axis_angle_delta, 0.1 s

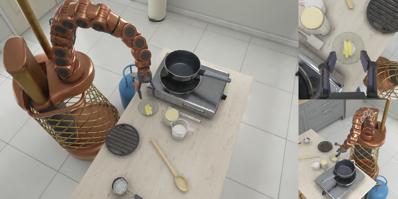R 431 -376 115, -7 -54 -84, -99 12 1, 58. Camera 223 -995 1085, 18 51 -84, 94 -33 0

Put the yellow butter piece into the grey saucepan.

position: -0.1 -1.0 -1.8; rotation: 0.43 -0.90 0.00 0.7
